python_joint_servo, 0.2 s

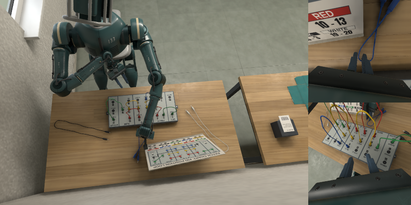R joints 87 3 -90 133 48 -94 91, 294 96 199, 52 38 -77, 59 -81 0, 38. L joints 87 16 -118 42 110 -69 7, 618 204 32, 0 0 -100, -29 -96 0, 14. Torso joints 370. Base. Camera 811 193 1243, -33 8 -94, 11 99 4
right.servo_j([1.518, 0.057, -1.568, 2.314, 0.833, -1.637, 1.589])
right.gripper.move(0.038)
left.servo_j([1.523, 0.277, -2.063, 0.736, 1.928, -1.209, 0.114])
left.gripper.move(0.014)
torso.move(0.370)
base.move(0.000, 0.000, 0.000)

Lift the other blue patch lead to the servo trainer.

left.servo_j([1.512, 0.273, -2.062, 0.726, 1.926, -1.203, 0.125])
